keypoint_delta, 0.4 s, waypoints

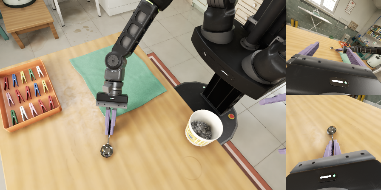R -88 638 255, -8 66 -75, -99 -11 0, 7. L 347 377 176, -97 19 -14, -18 -24 95, 110. Camera 659, 5 83 55, 100 -6 0

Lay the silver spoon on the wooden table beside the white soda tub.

R518450494494500499507501499 L500500500500500500500500500
